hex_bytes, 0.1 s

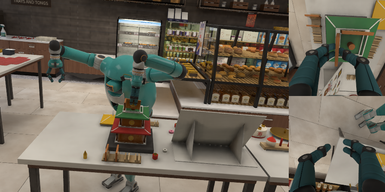R -568 465 1563, 0 100 0, 94 0 33, 31, tips 0 -24 145, 12 23 146, -12 24 146. L -21 425 1145, -7 100 -2, 0 2 100, 3, tips 0 11 145, 12 -9 146, -12 -9 146. Base. Camera 678, 3 32 95, 100 -8 0

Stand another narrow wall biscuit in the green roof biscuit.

800800800800800800C118008008008008008008008008007FE80881981280E7F9FFF800800800800800800800800800800800800
